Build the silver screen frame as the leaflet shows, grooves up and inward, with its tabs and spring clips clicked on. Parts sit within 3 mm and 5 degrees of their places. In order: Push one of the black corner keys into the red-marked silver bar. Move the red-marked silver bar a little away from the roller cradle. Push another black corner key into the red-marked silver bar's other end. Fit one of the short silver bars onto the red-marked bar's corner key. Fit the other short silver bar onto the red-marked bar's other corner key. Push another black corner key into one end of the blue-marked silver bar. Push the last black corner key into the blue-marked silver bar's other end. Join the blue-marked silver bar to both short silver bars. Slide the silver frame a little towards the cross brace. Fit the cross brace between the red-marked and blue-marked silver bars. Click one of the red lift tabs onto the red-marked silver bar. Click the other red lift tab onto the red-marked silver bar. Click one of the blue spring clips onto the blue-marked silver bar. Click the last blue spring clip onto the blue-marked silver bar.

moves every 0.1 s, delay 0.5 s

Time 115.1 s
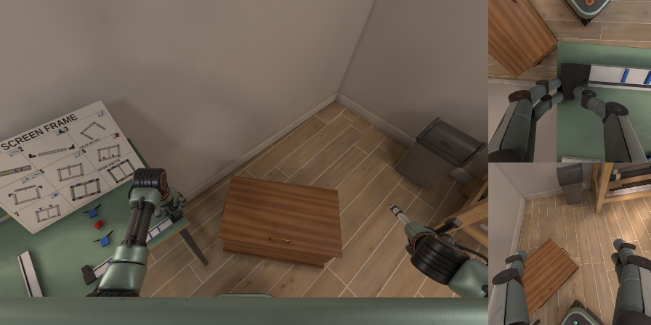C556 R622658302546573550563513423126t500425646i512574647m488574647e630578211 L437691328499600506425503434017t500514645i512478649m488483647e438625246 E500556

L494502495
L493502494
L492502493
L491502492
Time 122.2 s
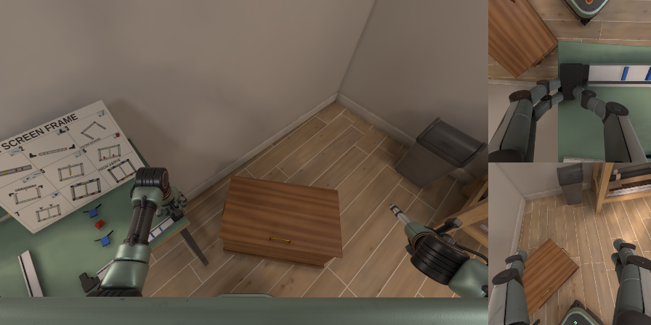C556 R623658302546573550563513423126t500425646i512574647m488574647e630578211 L438692330498600505424502435015t500514644i512481648m488484647e440625248 E500556

hold
L500500500499499500500t500496498i500502499m500505498
L500499501498497500500t500501500i500501500m500501500
L500498501496496500500t500501500i500498500m500498500
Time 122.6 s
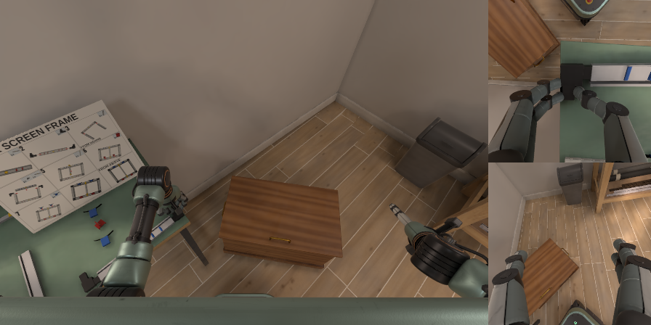C556 R623657302546573550563513423126t500425646i512574647m488574647e631578211 L439692330498600505424502435015t500514644i512481648m488484647e440625248 E500556

L500498501495496500500t500502500i500497500m500497500
L500498501497496500500t500503500i500495500m500496500
L499498501498497500500t500503500m500496500
Lt500503500i500498499
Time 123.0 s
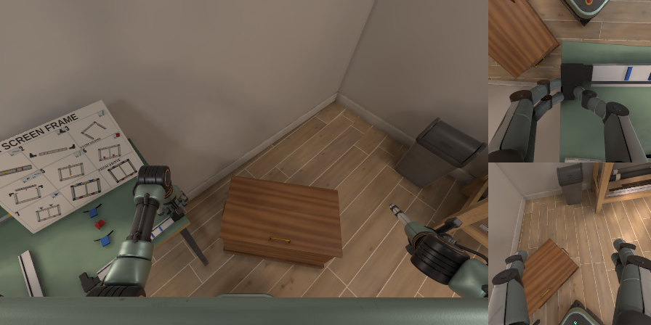C556 R623657302546573550563513423126t500425646i512574647m488574647e631578211 L439692331498600503425501434016t500515645i512481648m488484647e441625250 E500556

L499499499t500503501i500501499
hold
Lt500502501
L499500500500499500500t500496500i500506499m500505499
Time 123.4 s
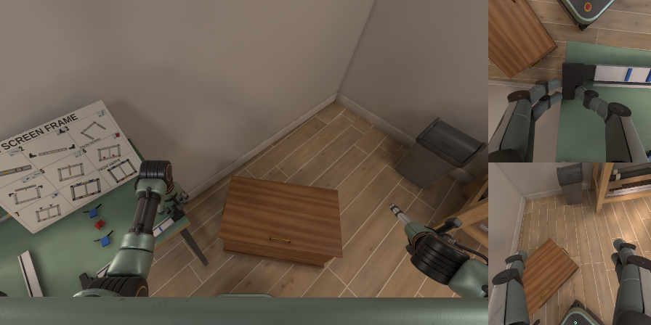C556 R623658302546573550563513423126t500425646i512574647m488574647e631578211 L439691331498600498429497430023t500518645i512477648m488480647e441624253 E500556

L497501499500496500500t500495500m500506500
L496502499500494500500t500495500i500506500
L496501499500496500500t500495500i500505500m500505500
L498500499t500499500i500501500m500502500
Lt500496498i500503498m500505498
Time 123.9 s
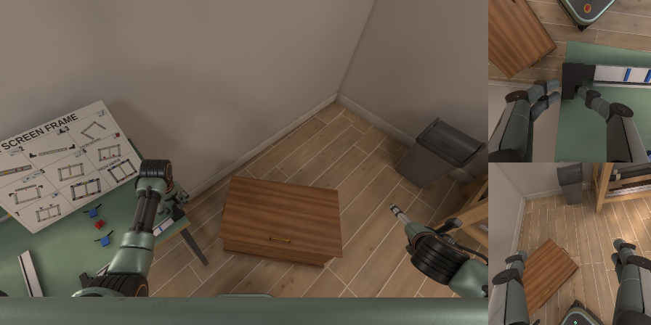C556 R623657302546573550563513423126t500425646i512574647m488574647e631578211 L439691331498600498429497430027t500521646i512477647m488478647e441624253 E500556

Lt500493497i500505498m500508497
Lt500492496i500506497m500509496
Lt500493497i500506498
hold
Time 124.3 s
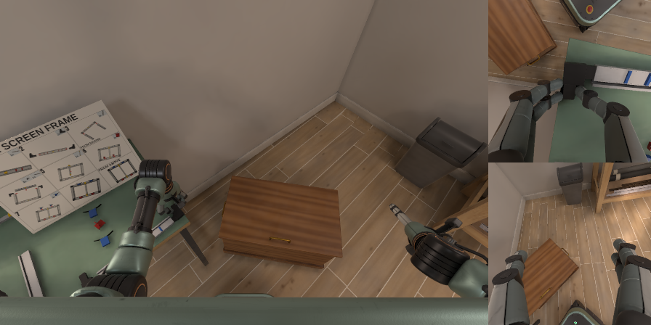C556 R623658302546573550563513423126t500425646i512574647m488574647e631578211 L438692331498600497433497426018t500517646i512482647m488482647e440624254 E500556

hold
L499500498503499500500
L499500498505499500500
L500500499505500500500
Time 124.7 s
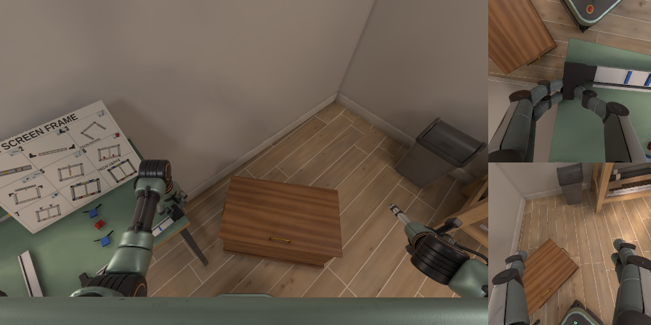C556 R623658302546573550563513423126t500425646i512574647m488574647e630578211 L438692331498600498433497426016t500515645i512483646m488482647e440624253 E500556

L501501500504500500500
L502501500
L502501501
hold
hold
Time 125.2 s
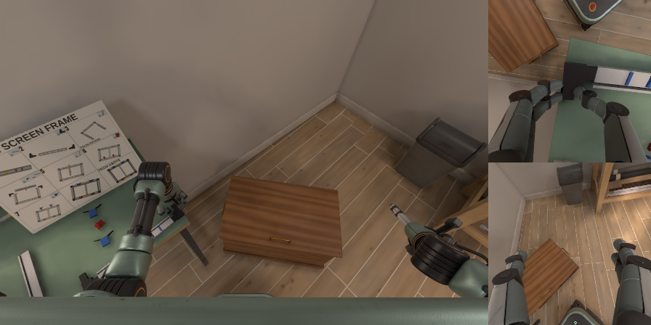C556 R623658302546573550563513423126t500425646i512574647m488574647e631578211 L438692331498600502434500425015t500515645i512483646m488483647e440624251 E500556

hold
hold
hold
L498501497
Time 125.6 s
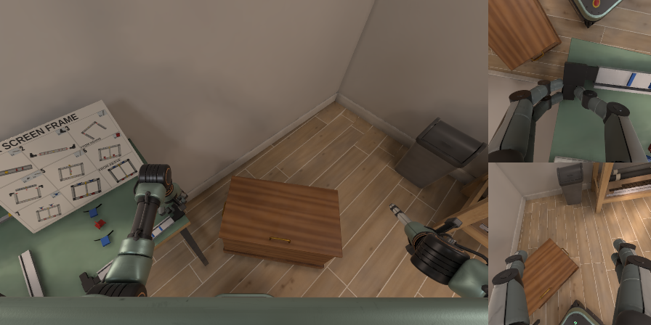C556 R623657302546573550563513423126t500425646i512574647m488574647e631578212 L439692332497600504434501425015t500515645i512483646m488483646e441625250 E500556

L496501495
L493501492
L491501491
L492501492
L492502493t500495499i500510497
hold
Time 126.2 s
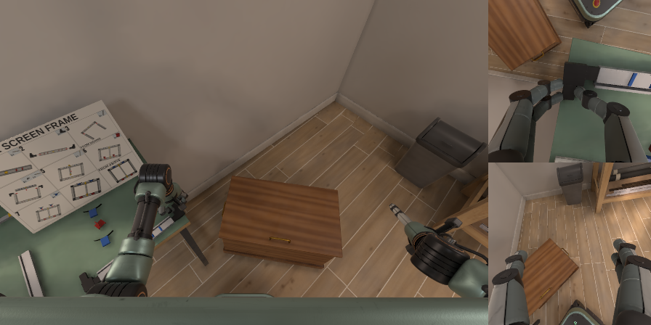C556 R623658302546573550563513423126t500425646i512574647m488574647e631578211 L439692332497600504434502425015t500515644i512483646m488483646e441625250 E500556

hold
L495502496t500494498i500512497m500507498
hold
hold
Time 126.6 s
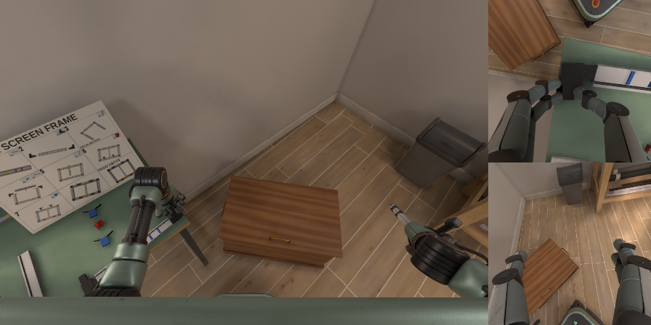C556 R623658302546573550563513423126t500425646i512574647m488574647e630578211 L437692329498600505434503425017t500514644i512478647m488483646e438625247 E500556

hold
L493502495
L491502493
L489502490
L488503489
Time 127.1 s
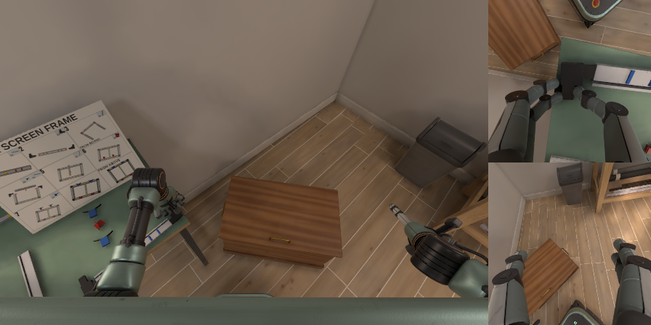C556 R622658302546573550563513423126t500425646i512574647m488574647e630578211 L436691329499600506434503425018t500514645i512476648m488482647e437625246 E500556

L491502492t500494497i500507498m500509497
L494502495i500503499
L497502497
hold
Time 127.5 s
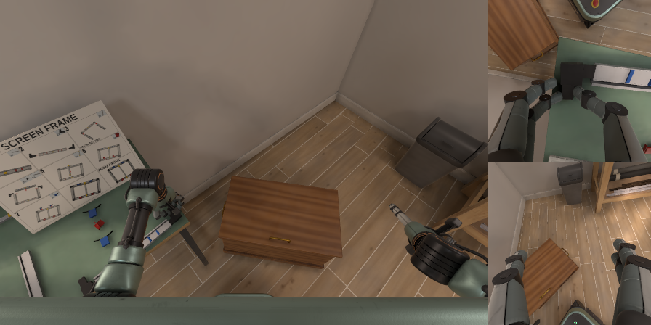C556 R622658302546573550563513423126t500425646i512574647m488574647e630578211 L435691328499600506434503425019t500514645i512472649m488482647e436625246 E500556

hold
hold
hold
L501501500
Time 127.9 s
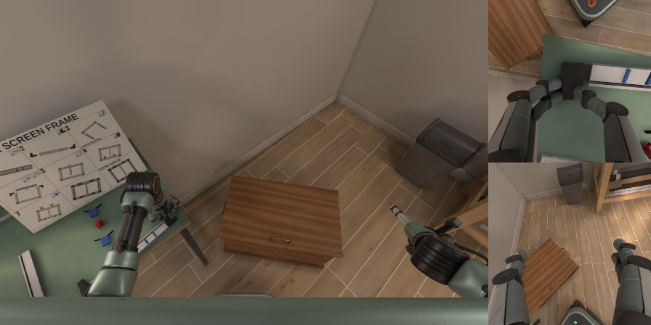C556 R623657302546573550563513423126t500425646i512574647m488574647e631578212 L432692326498600505434503425016t500514644i512480646m488483647e435625244 E500556

L503501502
L506501505
L508501507i500502501
L507501507
L505501505
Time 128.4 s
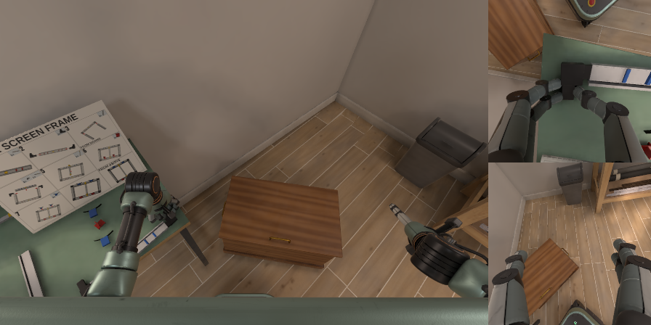C556 R623657302546573550563513423126t500425646i512574647m488574647e631578212 L432692325498600505434502425015t500514644i512481646m488483647e435625244 E500556

L503501503
L502502502
hold
L501502500i500499501m500509497
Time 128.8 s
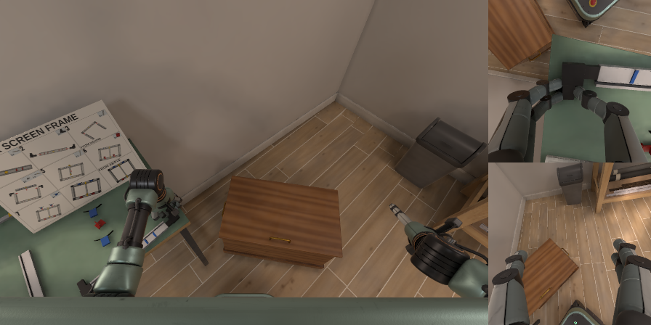C556 R623657302546573550563513423126t500425646i512574647m488574647e631578212 L435692328497600505434502425015t500515644i512482646m488483646e437625246 E500556

hold
hold
hold
L501501500499500500500t500496499i500500501m500504499
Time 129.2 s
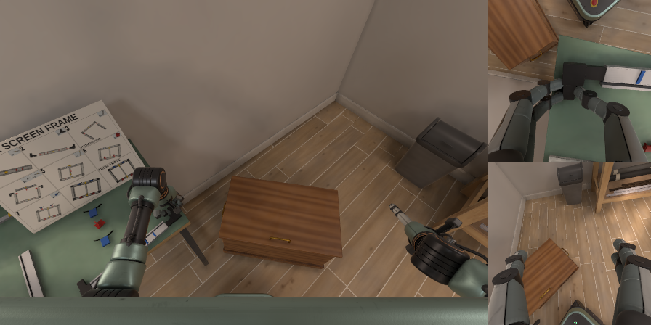C556 R623657302546573550563513423126t500425646i512574647m488574647e631578212 L436692329498600505434502425015t500515644i512483646m488484646e438625248 E500556

L500500500498501500500t500499500i500501500m500500501
L500500500496502500500t500502500i500499500m500498500
L500499500495502500500t500503500i500497500m500497500
L500499500496501500500i500497500
Lt500502500i500497500m500497500
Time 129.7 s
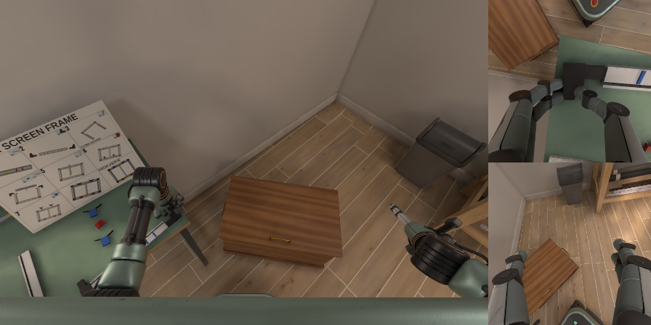C556 R623657302546573550563513423126t500425646i512574647m488574647e631578212 L436692329498600505434502425015t500515644i512483646m488484646e438625248 E500556

L500499499499500500500
hold
L499499500i500501500
Lt500501500i500501500
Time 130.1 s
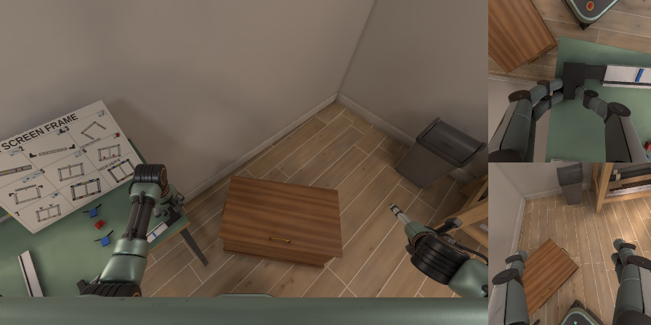C556 R623657302546573550563513423126t500425646i512574647m488574647e631578211 L436691329498600499432498427020t500518645i512481646m488482647e438624251 E500556

hold
Lt500502500i500499500m500499500
L499500499500501500500t500496500i500504500m500505500
L500501500500502500500
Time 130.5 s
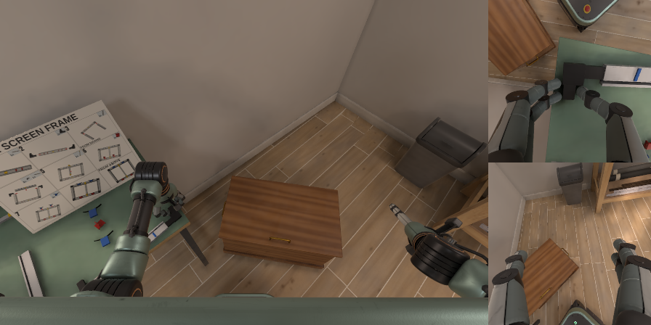C556 R623657302546573550563513423126t500425646i512574647m488574647e631578211 L436691329498600497432496427023t500520645i512479646m488480647e439624252 E500556

L500502500500502500500
Lt500496500i500505500m500505500
Lt500500501i500500501m500501500
Lt500497499i500502499m500502499
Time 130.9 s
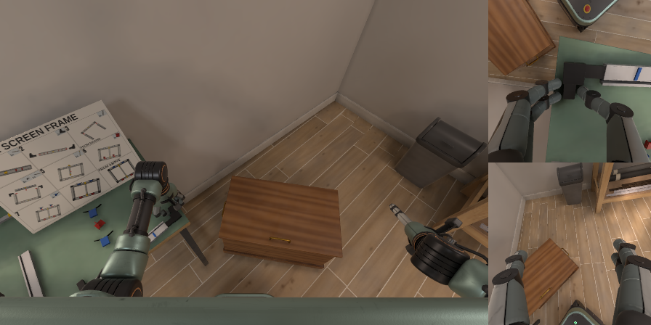C556 R623657302546573550563513423126t500425646i512574647m488574647e631578211 L436691329498600497432496427024t500520645i512480646m488480647e438624252 E500556

Lt500493497i500504498m500504498
Lt500491496i500506498m500506498
hold
hold
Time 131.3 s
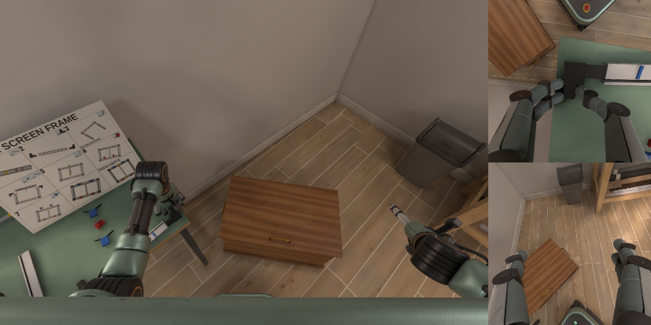C556 R623658302546573550563513423126t500425646i512574647m488574647e630578211 L436691330498600498430497428017t500517646i512483647m488484647e438624252 E500556

L498501496503498500500
L497501495506496500500i500506498m500506498
L495501493506496500500m500507498
L495501493504497500500
L495501494
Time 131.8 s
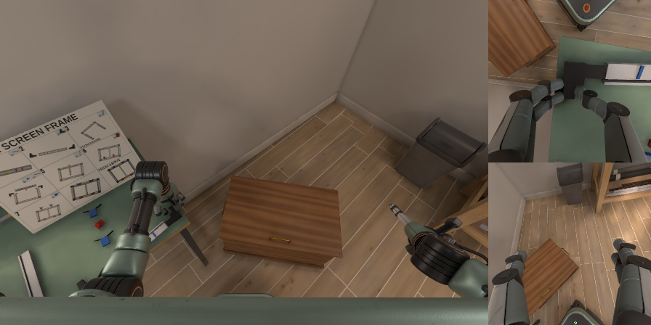C556 R623658302546573550563513423126t500425646i512574647m488574647e630578211 L436692330498600497430497428015t500516645i512483646m488484646e439624252 E500556

hold
L498501498
hold
hold
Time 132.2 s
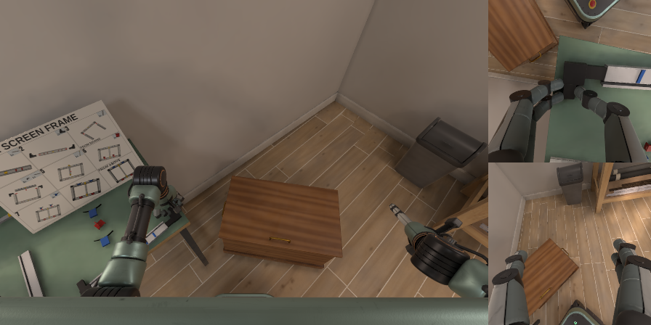C556 R623658302546573550563513423126t500425646i512574647m488574647e631578211 L435692329498600504433501425015t500516645i512483646m488484646e438625247 E500556

hold
hold
L496501496
L494501493
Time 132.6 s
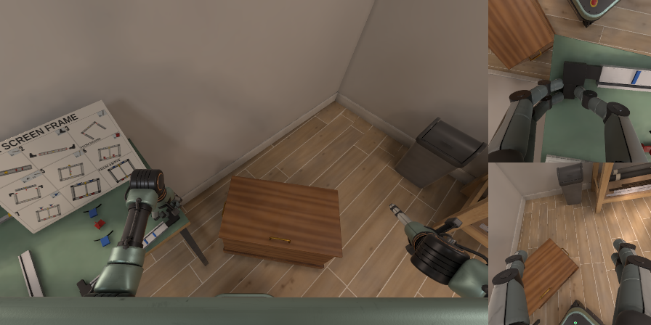C556 R623658302546573550563513423126t500425646i512574647m488574647e631578211 L435692328498600505434502425015t500515645i512483646m488484647e437625246 E500556

L491501490
L490500489
L491501490
L494501493
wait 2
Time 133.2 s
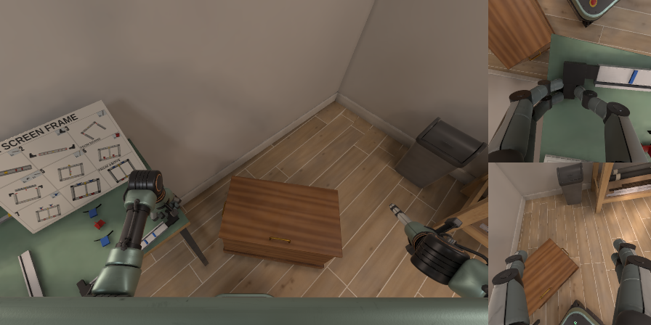C556 R623658302546573550563513423126t500425646i512574647m488574647e630578211 L433692326498600505434502425015t500515645i512483646m488484647e436625244 E500556

hold
hold
hold
L499500498t500497499i500503499m500504499
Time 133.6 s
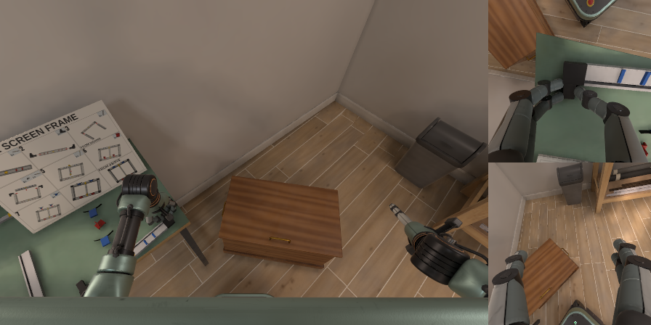C556 R623657302546573550563513423126t500425646i512574647m488574647e631578212 L430692323498600505434502425015t500515644i512483646m488484647e433625241 E500556

Lt500501500i500501500m500501500
L499499499t500502500i500498500m500498500
L499498499t500503500i500497500m500497500
L499494499t500503500i500496500m500496500
L499488498501501500500t500508500i500492500m500492500
L495484492503509502500t500516501i500484501m500484500
L491482485506519503500t500515501i500487501
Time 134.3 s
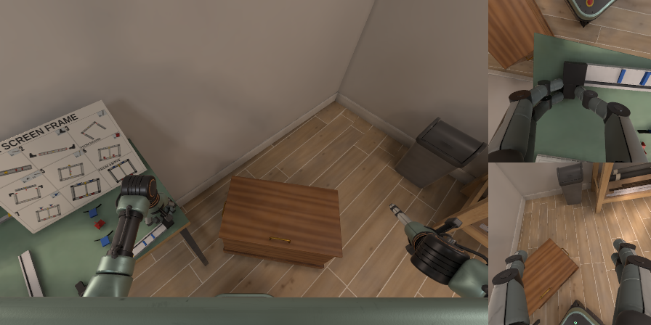C556 R623658302546573550563513423126t500425646i512574647m488574647e631578211 L430692323498600505434502425017t500517645i512483646m488483647e433625241 E500556

L488485480508526504500i500491500
L486489478508529505500t500505500
L485493478505529505500
L485495479503529506500i500499500
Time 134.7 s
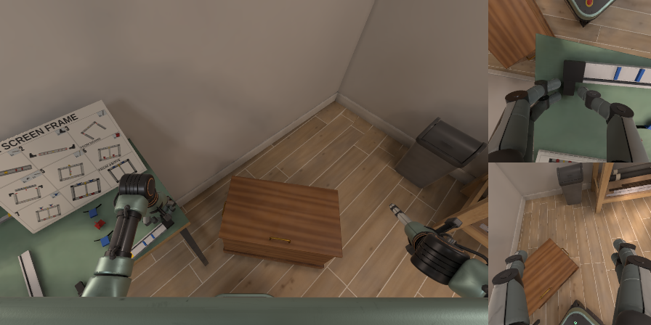C556 R623658302546573550563513423126t500425646i512574647m488574647e631578211 L429687322497600507430503428033t500525645i512475646m488475647e431625238 E500556

L485496478501530506500
L486496478500529506500
L486497479498530506500
L485499479495530505500
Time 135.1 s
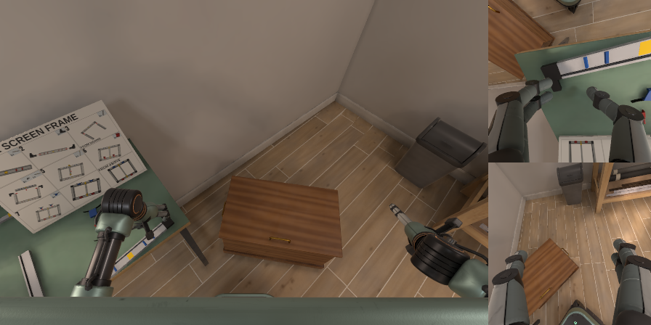C556 R623657302546573550563513423126t500425646i512574647m488574647e631578212 L424682314495598519407503462053t500535646i512466647m488465647e423623224 E500556

L485500479493529504500
L485501479492529503500
L487502481491528502500
L488503483490526501500
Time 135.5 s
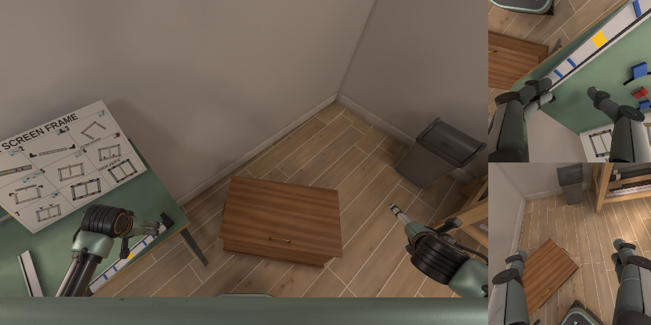C556 R623657302546573550563513423126t500425646i512574647m488574647e631578211 L419681305495598521400495501053t500536646i512466647m488465647e414618215 E500556

L490504486491521500500
L493504490493515500500
L496504495497508500500
L499504498
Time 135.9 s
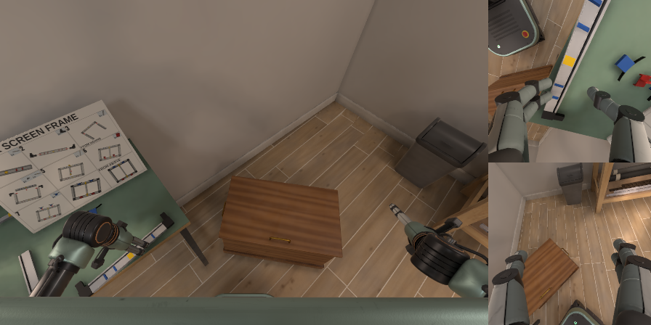C556 R623657302546573550563513423126t500425646i512574647m488574647e631578212 L412681295498599511413493549054t500536646i512466647m488465647e400610212 E500556

L500503499
hold
L499500499
hold
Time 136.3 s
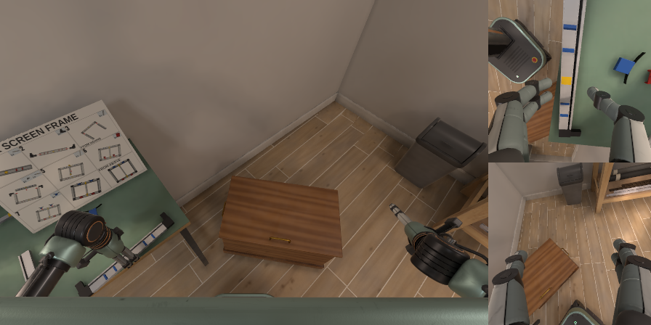C556 R623657302546573550563513423126t500425646i512574647m488574647e631578212 L409683291499600501427498569054t500536646i512466647m488465647e398609213 E500556

hold
hold
L500504499t500495500i500505500m500505500
L500509499499500500500
L500512499t500495500i500505500m500505500
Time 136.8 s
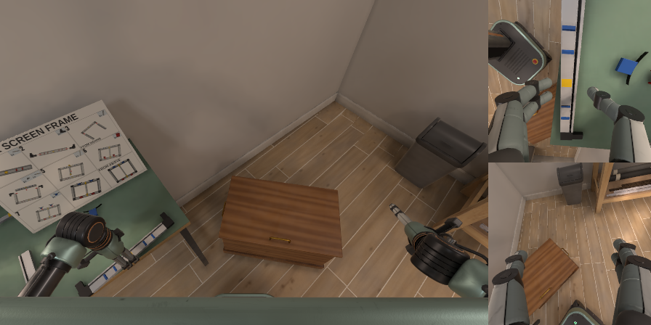C556 R623657302546573550563513423126t500425646i512574647m488574647e631578212 L409684290499600502427498569054t500536646i512466647m488465647e398609213 E500556

L500513499t500495500i500505500m500506500
L500512499t500495500i500505500m500506500
L500510500t500495500i500505500m500506500
L500506500t500495500i500505500m500506500
Lt500495500i500505500m500506500
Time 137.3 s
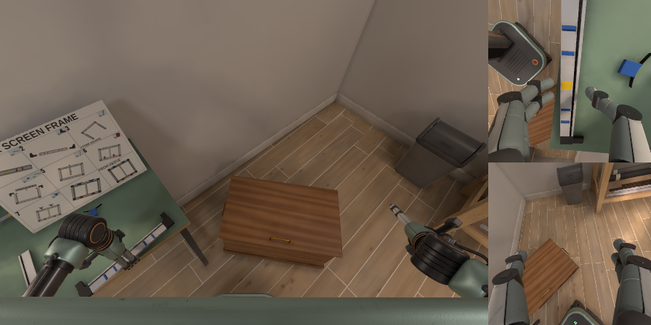C556 R623657302546573550563513423126t500425646i512574647m488574647e631578212 L409687290499600501427499569046t500532646i512469647m488469647e400610213 E500556

Lt500495500i500505500m500501499
Lt500495500i500505500
Lt500499500i500501500m500503499
Lt500493498i500506498m500508498
